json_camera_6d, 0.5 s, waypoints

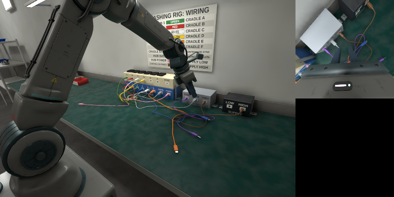R 206 -24 714, 46 78 42, 17 39 -90, 26. Base. Camera 382, -9 -91 -40
{"arm": {"position": [0.206, -0.024, 0.714], "rotation": [0.869, -0.493, -0.048, 0.172, 0.391, -0.904], "gripper": 0.026}, "base": [0.000, 0.000, 0.000]}

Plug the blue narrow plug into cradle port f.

{"arm": {"position": [0.234, 0.005, 0.666], "rotation": [0.786, -0.209, -0.582, -0.477, 0.393, -0.786], "gripper": 0.026}, "base": [0.000, 0.000, 0.000]}
